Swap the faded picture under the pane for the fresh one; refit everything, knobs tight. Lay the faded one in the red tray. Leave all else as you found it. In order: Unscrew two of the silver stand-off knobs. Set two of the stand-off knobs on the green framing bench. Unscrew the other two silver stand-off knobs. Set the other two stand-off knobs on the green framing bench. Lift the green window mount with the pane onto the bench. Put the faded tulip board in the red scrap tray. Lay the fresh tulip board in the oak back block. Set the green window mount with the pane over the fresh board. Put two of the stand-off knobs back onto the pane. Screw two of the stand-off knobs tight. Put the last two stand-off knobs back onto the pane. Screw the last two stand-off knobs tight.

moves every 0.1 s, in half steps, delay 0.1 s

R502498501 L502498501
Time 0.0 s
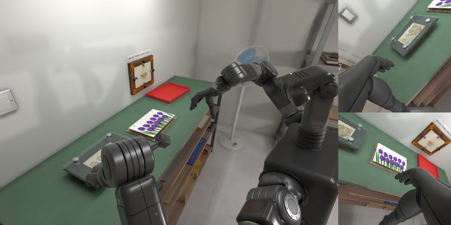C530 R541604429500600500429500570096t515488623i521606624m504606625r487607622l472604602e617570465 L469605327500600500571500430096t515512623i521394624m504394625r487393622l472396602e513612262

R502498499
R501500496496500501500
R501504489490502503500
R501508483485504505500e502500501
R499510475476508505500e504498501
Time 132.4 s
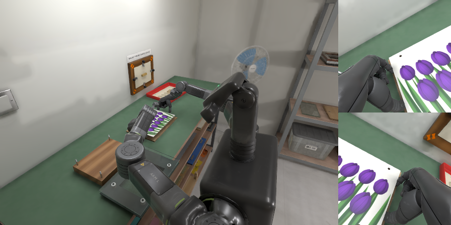C530 R494658523489597480412500547046t513506625i514588625m506544574r490540566l479539559e585617478 L462658462511597520589500454046t513495624i514412625m506457575r490460566l478461559e472611360

Rt503499499
Lt504499500i502500500
R498492492t503499500 L504494498
R498486492t503499500 L504488498t505499501
R498478492i502500501 L504478500
R499468494 L506468499
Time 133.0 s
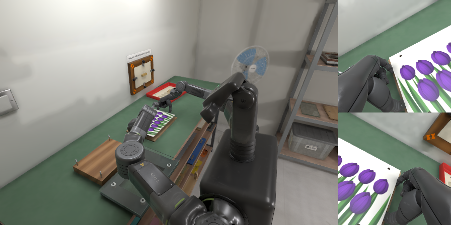C530 R494657523489598481412500547046t514505624i514589625m506544574r490540566l479539559e586616478 L461657461511597520589500454045t513495624i515412625m506457575r490460566l478461559e472610360

R499462494t504499501 L506462499t505499500
R496460493i502499500 L504460500i501499501e510474506
R496464493i502499500 L504464500t505500500
R496470493t502502500i501501500 L504470500
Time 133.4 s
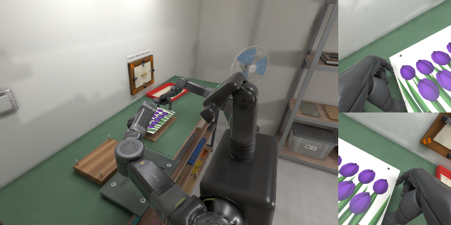C530 R495651524489598481412500547046t514505624i515588626m506544574r490540566l479539559e585615478 L462651461511597520589500453046t514494624i515411625m506457575r490460566l478461559e472607360

R497480490t501502500m500500499r500500499 L504480500t504499500m500500499
Ri500501500l500500499 Lt502499500r500500499
Rt501500500m500500499 Lt501499500m500500498l501500499
L506496499i500500499
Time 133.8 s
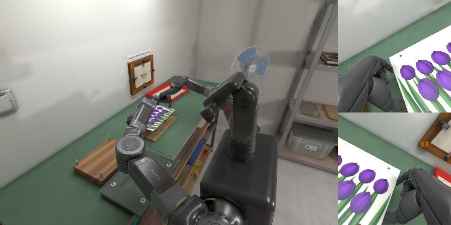C530 R495648523489598481412500547045t513507624i514590626m506544573r490540565l479539559e585614478 L461648461511598520589500453045t514494624i515411626m506457574r490460566l478461559e473605360

Lr500500499
hold
Li501502500
L503496496
R491492484 L498494488
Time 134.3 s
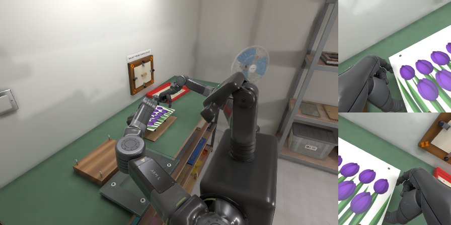C530 R494648523489598481412500547045t513507624i514590625m506544573r490540565l479539558e585614478 L462648461511597520589500454045t513494624i514412625m506457573r491460565l479461558e473605360

R484490470 L489490476
R472484449 L476486456
R464480433 L467482439
R455478422 L460478426
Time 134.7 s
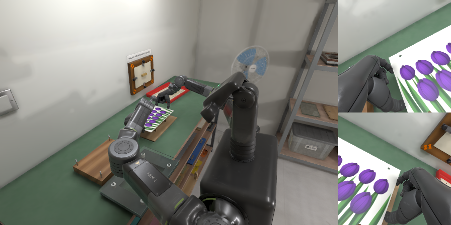C530 R492647519489598481412500547045t513507624i514590625m506544573r490540565l479539558e585613478 L459647457510597520589500453045t513494624i514412625m506457573r491460565l479461558e468604356

R450476416 L457476421e449486435
R449476414 L456476419500500500500
R451476415 L456476419
R450478413 L457478416
